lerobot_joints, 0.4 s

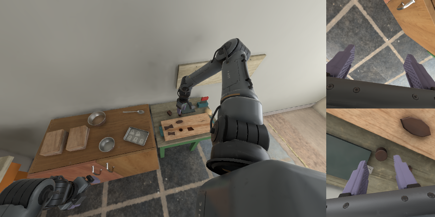R joints -2 102 -55 95 -32 7 119, 216 -647 71, 0 0 -100, 44 90 0, 49. L joints 90 10 -107 79 -70 3 -39, 520 18 177, 3 -6 -100, -32 -95 4, 94. Torso joints 483. Base. Head -72 53. Camera 183 -71 829, 19 -58 -80, -95 -31 0
{"right_j1.pos": -1.5, "right_j2.pos": 101.7, "right_j3.pos": -55.4, "right_j4.pos": 95.2, "right_j5.pos": -32.4, "right_j6.pos": 7.2, "right_j7.pos": 119.1, "right_grip.pos": 52, "left_j1.pos": 90.5, "left_j2.pos": 9.8, "left_j3.pos": -106.7, "left_j4.pos": 79.0, "left_j5.pos": -70.2, "left_j6.pos": 3.2, "left_j7.pos": -38.8, "left_grip.pos": 100, "t1.pos": 483.2, "forward.pos": 0.0, "left.pos": 0.0, "turn_left.pos": 0.0, "pan.pos": -72.0, "tilt.pos": 52.8}

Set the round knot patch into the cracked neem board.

{"right_j1.pos": -2.2, "right_j2.pos": 95.7, "right_j3.pos": -54.1, "right_j4.pos": 90.4, "right_j5.pos": -33.4, "right_j6.pos": 5.1, "right_j7.pos": 115.9, "right_grip.pos": 52, "left_j1.pos": 90.5, "left_j2.pos": 9.8, "left_j3.pos": -106.7, "left_j4.pos": 78.9, "left_j5.pos": -70.2, "left_j6.pos": 3.2, "left_j7.pos": -38.8, "left_grip.pos": 100, "t1.pos": 483.2, "forward.pos": -0.1, "left.pos": 0.0, "turn_left.pos": 0.0, "pan.pos": -72.0, "tilt.pos": 52.7}
